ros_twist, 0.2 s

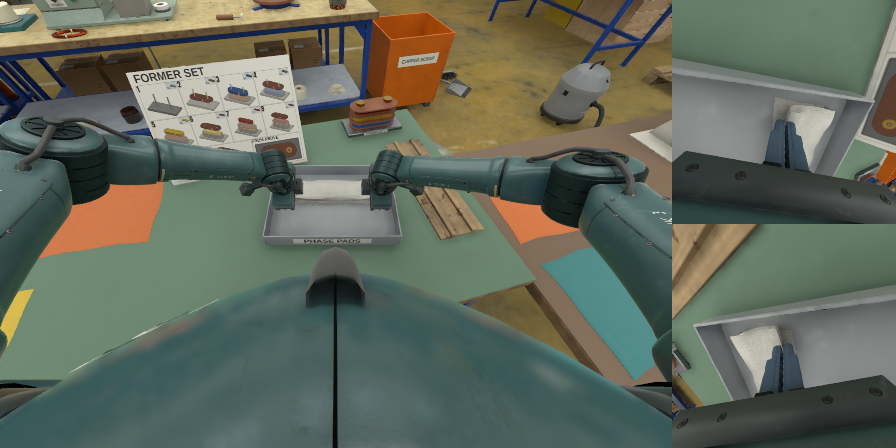R 580 -111 865, 41 -1 -91, -91 -1 -41, 2. L 581 127 865, 41 0 -91, 91 1 41, 2. Base. Head 0 55. Camera 101 0 1420, 57 0 -82, 0 -100 0

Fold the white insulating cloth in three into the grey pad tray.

right_twist: {linear: {x: -0.004, y: 0.001, z: 0.002}, angular: {x: 0.00, y: 0.00, z: 0.00}}
right_gripper: {position: 0.003}
left_twist: {linear: {x: -0.004, y: 0.000, z: -0.003}, angular: {x: 0.00, y: 0.00, z: 0.00}}
left_gripper: {position: 0.003}
cmd_vel: {linear: {x: 0.000, y: 0.000}, angular: {z: 0.00}}
head: {pan: 0.00, tilt: 0.00}
